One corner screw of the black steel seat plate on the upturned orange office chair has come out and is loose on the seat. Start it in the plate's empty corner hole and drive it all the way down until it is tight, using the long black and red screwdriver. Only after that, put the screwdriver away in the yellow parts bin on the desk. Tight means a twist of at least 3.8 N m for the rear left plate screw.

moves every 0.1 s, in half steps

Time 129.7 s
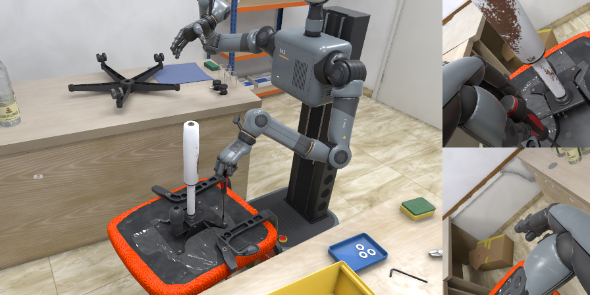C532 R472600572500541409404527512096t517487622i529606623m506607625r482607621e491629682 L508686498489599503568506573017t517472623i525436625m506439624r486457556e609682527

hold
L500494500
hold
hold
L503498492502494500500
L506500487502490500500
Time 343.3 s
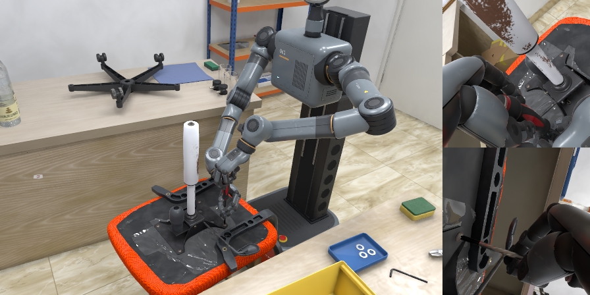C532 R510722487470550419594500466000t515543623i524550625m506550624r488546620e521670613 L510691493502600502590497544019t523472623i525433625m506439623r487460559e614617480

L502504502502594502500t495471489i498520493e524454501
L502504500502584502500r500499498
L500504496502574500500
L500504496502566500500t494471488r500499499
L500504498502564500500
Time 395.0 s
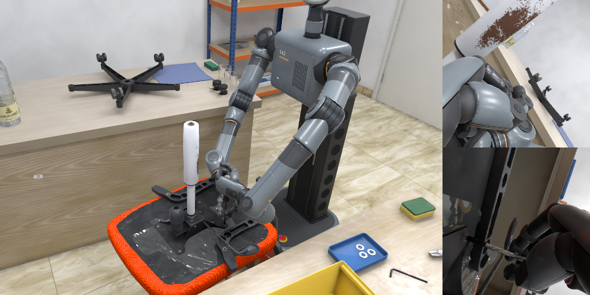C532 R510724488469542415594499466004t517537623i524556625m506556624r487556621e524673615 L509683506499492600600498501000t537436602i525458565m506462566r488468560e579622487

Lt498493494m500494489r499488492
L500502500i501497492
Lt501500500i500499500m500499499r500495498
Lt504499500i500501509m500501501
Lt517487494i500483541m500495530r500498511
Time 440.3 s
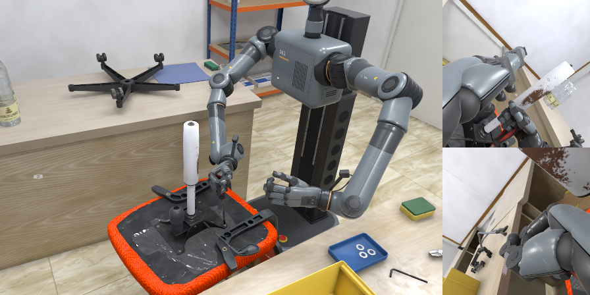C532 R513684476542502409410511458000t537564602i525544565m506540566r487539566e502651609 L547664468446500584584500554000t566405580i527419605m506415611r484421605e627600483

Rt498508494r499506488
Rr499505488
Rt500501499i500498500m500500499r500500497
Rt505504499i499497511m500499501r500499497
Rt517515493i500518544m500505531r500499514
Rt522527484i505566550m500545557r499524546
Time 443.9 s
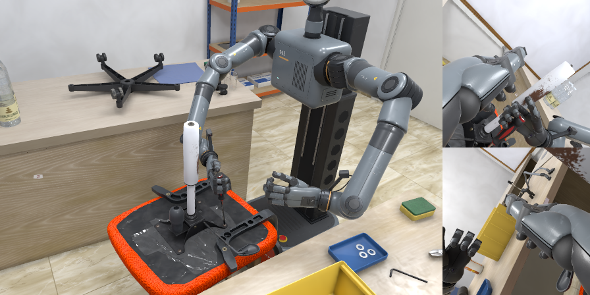C532 R518682490589496455455512411000t570591582i527583608m506585611r484579606e498628598 L547664468446500584584500554000t566405580i527419605m506415611r484421605e627600483

Rt499437538i502523517m500512510r499512511
Rt464415539i502521511m500518511r498521514
Rt445423524m500516508r499519510
Ri500501501r499515504
Ri500499500
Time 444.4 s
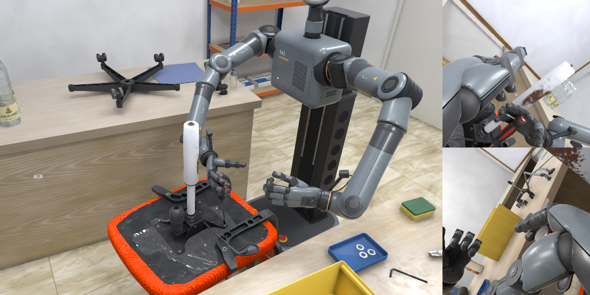C532 R518682490589496454455511411096t526494624i529606623m506607625r482605621e498628598 L547664468446500584584500554000t566405580i527419605m506415611r484421605e627600483

Rt488490497
Rt493495498i500501500
hold
R502502498t498503501i500499500m500497500r500497500
R507516493500498500500t499507502m500498500r500495500
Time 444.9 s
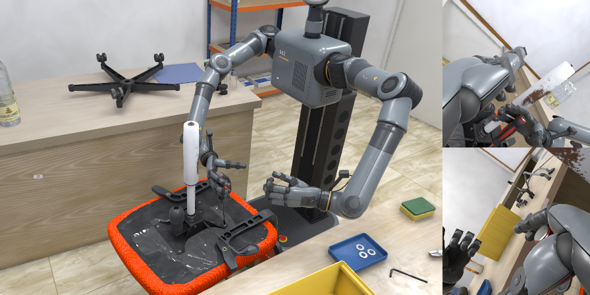C532 R518683489589496455455511411096t517489622i529603624m506606625r482605621e499628598 L547664468446500584584500554000t566405580i527419605m506415611r484421605e627600483

R514532487500496500500t500516504i499491503m500495501r501492500
R513540491498496500500t500528504i499485504m500492501
R508538501498496498500t501542501i498476503m500486501r500495500
R504522504t500494498i500501498m500498499
Rm500499499
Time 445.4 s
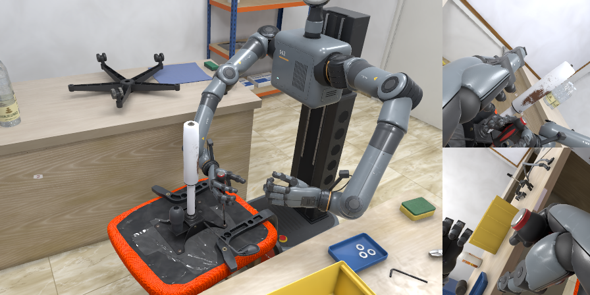C532 R521691488591495458458511410061t517515626i527588627m506596625r483597621e506637594 L547664468446500584584500554000t566405580i527419605m506415611r484421605e627600483

R500500500t500480498i501514498m500500499
R500500500t500512499i500497501m500493500
Rt500496499i500500499m500501500
Ri500502499m500502500
Rt516497500i501507498m500507500
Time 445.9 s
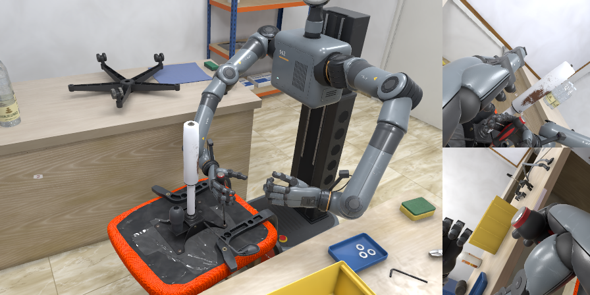C532 R521691488590495458458511410080t517500624i528596625m506596625r483597621e506637595 L547664468446500584584500554000t566405580i527419605m506415611r484421605e627600483

Rt545529495i503526490m500518499r499509499
Rt557560478i504536482m500534494r498526493
Rt539579460i504536477m500543485r496535486
Rt501575455m500537479r497530484
Ri501509491
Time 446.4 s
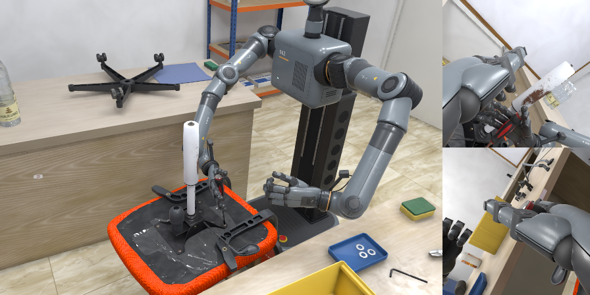C532 R520691488590496457458511410050t585577584i533639600m506647608r479634607e506637595 L547664468446500584584500554000t566405580i527419605m506415611r484421605e627600483

Rt479527485m500504497r499507494
Rt474521497i498484513m500493507r500503497
Rt474511506i493432519m500445523r502480512
Rt469500515i491403489m500402498r507425511
Rt460490517i494419456m500404457r508402474
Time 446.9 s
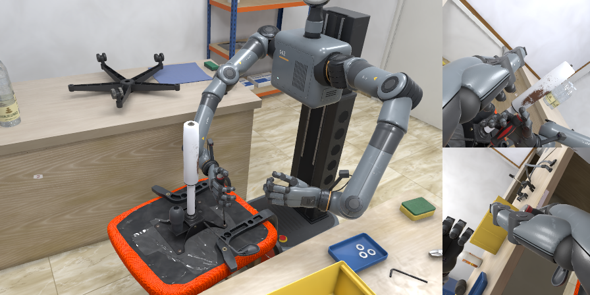C532 R521690488591496458459509409000t571574595i525560606m506571620r484588620e507638594 L547664468446500584584500554000t566405580i527419605m506415611r484421605e626600483

Rt463489512m500445442r505427446
R498508502504502498500t473497502r501472446
Rt488495500i500500491m500499487r500498472
Rt496498500i500501493m500501493r500500487 L500500500
R504502502t497499501i500501495m500501492r500501488
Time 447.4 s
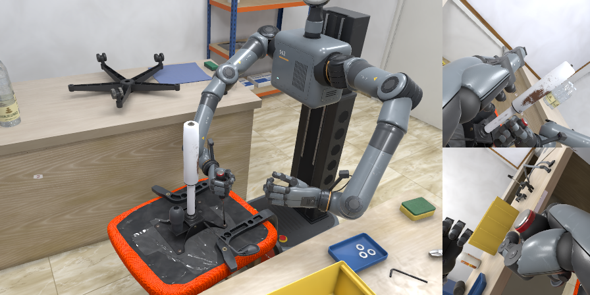C532 R521691488590497457457509410000t540564602i524539570m506538571r487537566e506637595 L547665468446500584584500554000t566405580i527419605m506415611r484421605e626600483

R512504503498500502500t498500500i500501495m500502493r500501488
R522506503493498507500i500502494m500502492r500502488
R526506505493498509500t498502498m500503492r500503488
R523506507493498507500i500502494m500504492r499503488
Ri500503493m500504492r499504489
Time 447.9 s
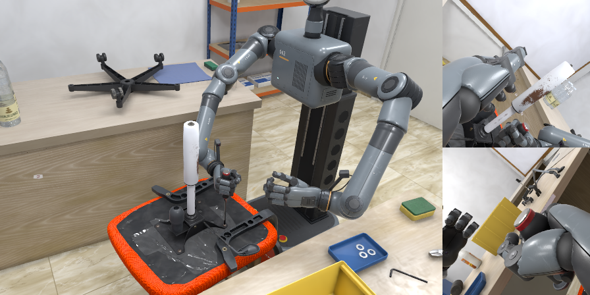C532 R525691489590500456456499410000t539563602i524539568m506537568r487536563e505638595 L547664468446500584584500554000t566405580i527419605m506415611r484421605e626600483

R505504505500496500500m500505492r499505488
hold
Ri501504493m500506492
R502504500502498496500r499506487
R499504494502512496500i501504492m500507491
R497504488500526498500i501505492
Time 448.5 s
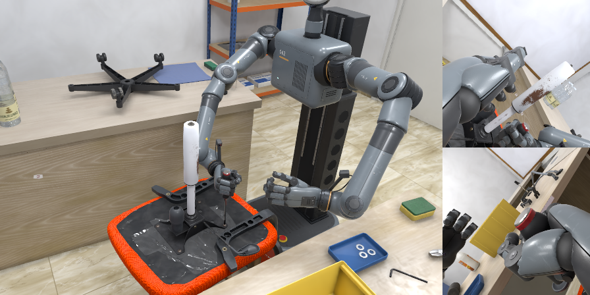C532 R525691488588501452452499412000t539563602i524539567m506537567r487536562e504637597 L547664468446500584584500554000t566405580i527419605m506415611r484421605e627600483

R495506487500534498500m500508492r499507487
R491506489502536498500i501506493
R489506489502536496500t498502499i501507493
R489508489500538496500r499508489
R489508493502540498500m500509494
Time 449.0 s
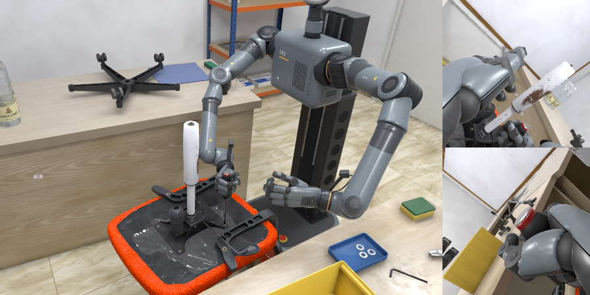C532 R523691482568500426426498432000t539562603i524539565m506536565r487535560e501645605 L547664468446500584584500554000t566405580i527419605m506415611r484421605e627600483

R489510495502540498500e520562535
R485510494500540496500r499507491
R483512494502542496500t498503499m500510497
R484512498504532496500t498503499i501509496m500511498 L500500500
Rm500514499
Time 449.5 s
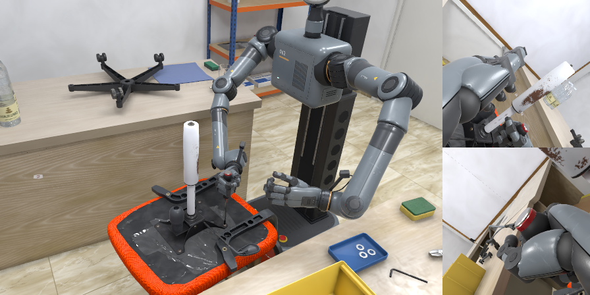C532 R520690480547500412412498453000t538560604i524538565m506533561r487534556e506656610 L547664468446500584584500554000t566405580i527419605m506415611r484421605e626600483

R490512503502516496500m500515500 L498500500
Rr499509495
Ri501509496m500516501
R492512503502518498500r499509496
R488512499502530498500m500516502
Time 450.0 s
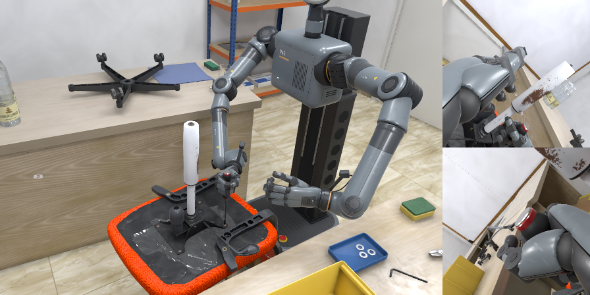C532 R520690480546499411411499454000t538560604i524538565m506533561r487534556e506657610 L547664468446500584584500554000t566405580i527419605m506415611r484421605e626600483

R482514496502544498500r499509496
R478514497502554498500i501509497m500517503r499509497
R478516499502556498500r499510498
R482516502502544496500i501510497m500518503r499510499
hold
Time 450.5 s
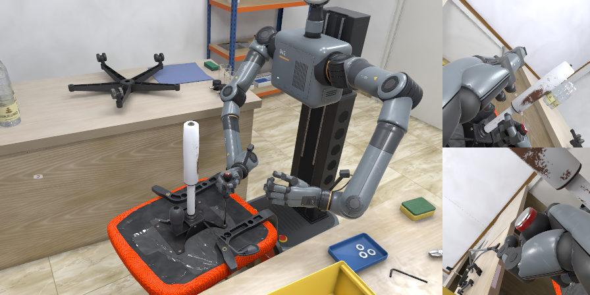C532 R516690478523500403403498477000t538560604i524538565m506536566r487533554e515665610 L547664468446500584584500554000t566405580i527419605m506415611r484421605e626600483

R489514505r499511501
hold
R489514505498524498500i501510498r499512502
R486514502498538498500e547516477
R478514501498554498500i501511498r499512502e561512461
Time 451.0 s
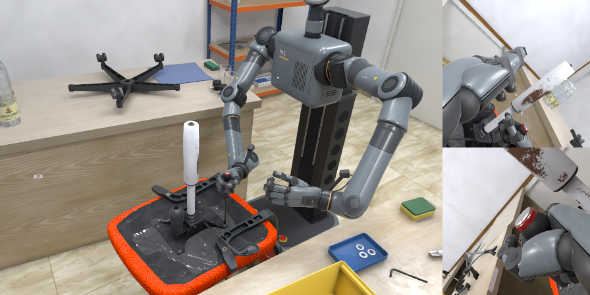C532 R515690478521500402402499479000t538560604i524538565m506537568r487533555e517665610 L547664468446500584584500554000t566405580i527419605m506415611r484421605e626600483

R473514503500560498500r499512503e568504450
R479514504500558498500t499503498r499511500e573496446
R483514506500544498500t499503498i501509497r499510498e557496458
Re541502477
Rm500513498
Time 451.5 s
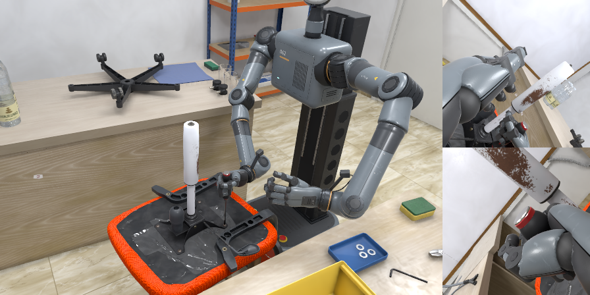C532 R512690477493501400400499507000t538562603i524540565m506538567r487537561e524665603 L547664468446500584584500554000t566405580i527419605m506415611r484421605e627600483

hold
hold
R489512507m500513497r499509497e523492478
Re513480471
R487510505r499509496e512476467
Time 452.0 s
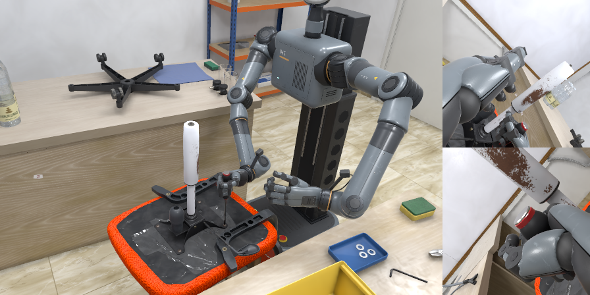C532 R512690478493501400400499507000t538562603i524540565m506538567r487538562e521662601 L547664468446500584584500554000t566405580i527419605m506415611r484421605e626600483

Re514478467
Rr499509496e516478468
R491508505r499508495e518476468
R485508506498530500500m500512497e540490466
R481508506498542500500e568512468
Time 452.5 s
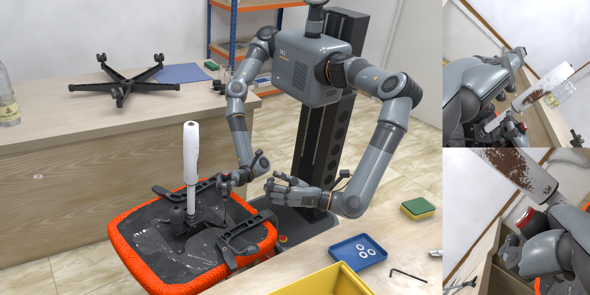C532 R511691478490500400400499510000t538562603i524540565m506537566r487537560e519654596 L547664468446500584584500554000t566405580i527419605m506415611r484421605e626600483

R485510506498538498500r499508495e567520476
hold
R491510507500524498500
Ri501510499m500514499
hold
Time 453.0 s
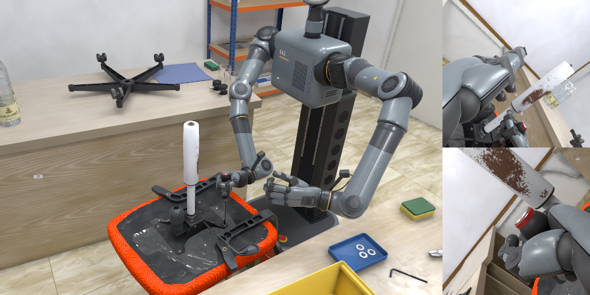C532 R509691477483500401401499517000t538561603i524539564m506536565r487536559e522654594 L547664468446500584584500554000t566405580i527419605m506415611r484421605e627600483

hold
hold
Ri501511499m500515500
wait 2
R499508506500508498500
R505508507500492498500e486506514
R507508505498484498500i501511499e481510524
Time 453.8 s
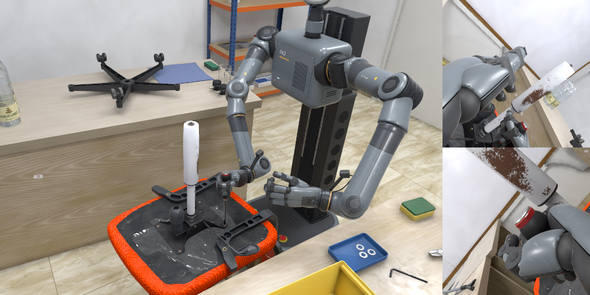C532 R510691478490500401401499510000t538562603i524539565m506537566r487536560e517653596 L547664468446500584584500554000t566405580i527419605m506415611r484421605e627600483

R510506503498480498500e481512526
R512506503500476498500e475502523
R514506504500474498500m500513497
R508506503500486500500i501509497 L498500500
R504506502500496500500m500511496
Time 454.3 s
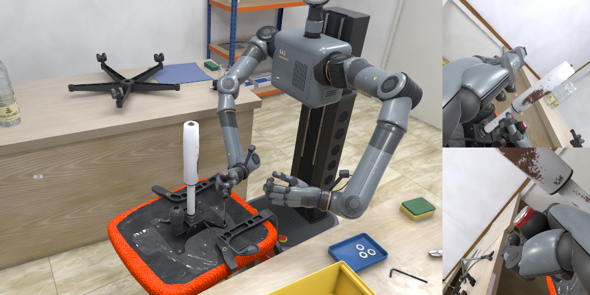C532 R514691478516500401401499484000t537563602i525543569m506541571r487538564e509652601 L547664468446500584584500554000t566405580i527419605m506415611r484421605e626600483

Ri501508495m500510495r499506491
Ri501507494r499506490 L502502498
Rm500509494
R500504502r499505489 L498500500
Ri501507494m500509493e496508502 L498498502e506504503
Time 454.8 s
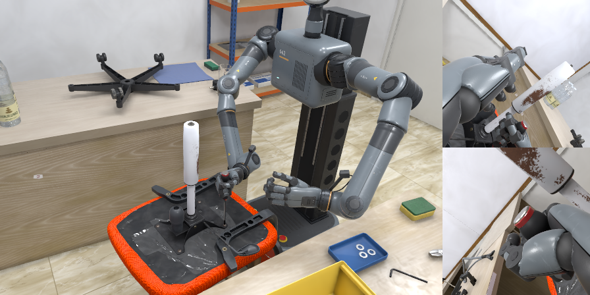C532 R515691478517500401401499483000t537563602i525542568m506540570r487538564e509652601 L547664468446500584584500554000t566405580i527419605m506415611r484421605e626600483

Ri501507493e494512503 Le512508503
Ri501506493m500509493r499506489e491514505 Le513510506
Rm500509493e489514505 Le515512506
Ri501506493m500509493r499505488e485516504 Le519514508
R500502500i501506493m500509492e483520506 Le521518511
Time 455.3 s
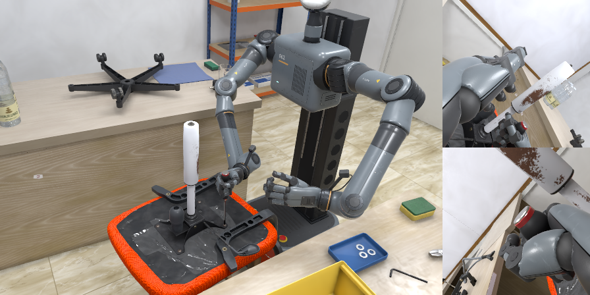C532 R515691478516500401401498484000t537563603i525541567m506539569r487537562e507655602 L547664468446500584584500554000t566405580i527419605m506415611r484421605e630603484

Ri501507492r499505488e483522506 Le523520511
Ri501507492m500509492r499506488e483524506 Le527524513
Ri501507492r499506488e483524506 Le529528513
Rr499506488e483526506 Le529530513
Re485524506 L500498498e528532515
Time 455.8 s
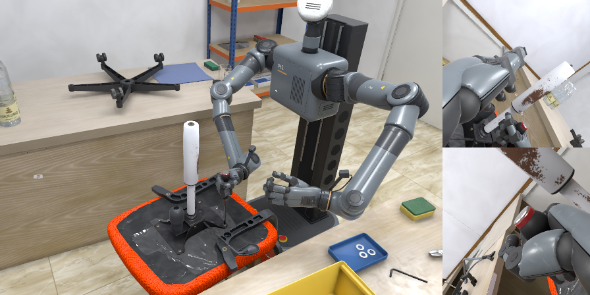C532 R515691478516500401401498484000t537562603i525540566m506538567r487536560e502661603 L547664468446500584584500554000t566405580i527419605m506415611r484421605e637610488

Rm500510493e485524506 Le526532515
Re485524506 Le526534515
Re485526506 Le526538515
Re487526507 Le526540515
Re487526505 L500500500e524540515
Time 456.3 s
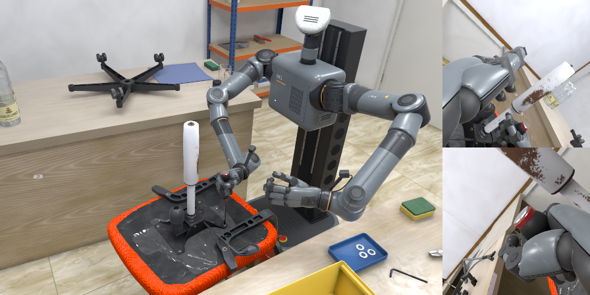C532 R515691478517500401401498484000t537562603i524540566m506538566r487536560e498667605 L547664468446500584584500554000t566405580i527419605m506415611r484421605e644619492

Re489526505 Le522542515
Re490524503 Le521540512
Re492520503 Le517534510
Re494518503 L500502500502498500500e513528510
Re494514501 Le509524507
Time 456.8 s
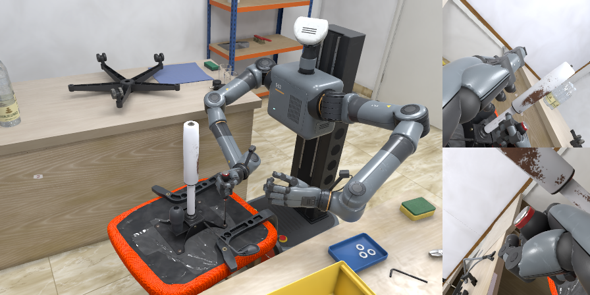C532 R515691478517500401401498484000t538562603i524540566m506538566r487536560e496673606 L547664468446500584584500554000t566405580i527419605m506415611r484421605e650629495

R500504500 L500502500500500500500
Re498510500 Le504514502
hold
R502504502
hold
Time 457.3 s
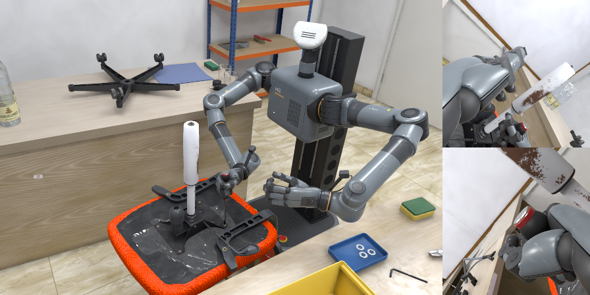C532 R515691478517500401401498484000t538562603i524540566m506537566r487536560e495674606 L547664468446500584584500554000t566405580i527419605m506415611r484421605e651632496

hold
R496506502501516492500
R488506501501532488500
R488508499502538486500e530506465
R490506499502538484500m500511494e533500460
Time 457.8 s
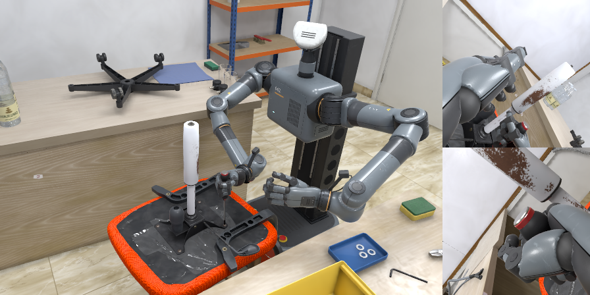C532 R511691478497499400400502503000t538561604i524539565m506537565r487536559e499676601 L546664468446500584584500554000t566405580i527419605m506415611r484421605e651632496

R490508501500538484500e539512462
R492508503498538482500t499503498
R496508504500532482500t499503498
Rt499503499m500512496
Rt499503499i501511496
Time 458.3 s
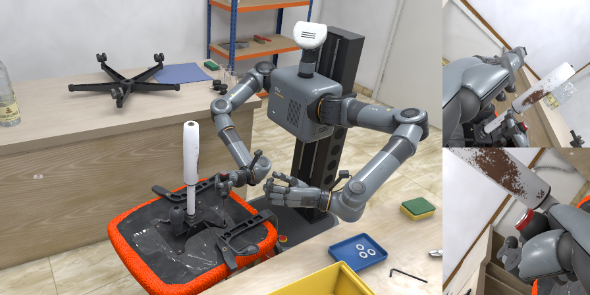C532 R508691478483499401402504517000t538559605i524537563m506535563r487535557e503676597 L547664468446500584584500554000t566405580i527419605m506415611r484421605e651632496

Rm500513497
R506508503500520486500
R502508504500530486500i501512497m500513498
R498508504500538486500r499508493
R498508504500534486500m500514499r499508493
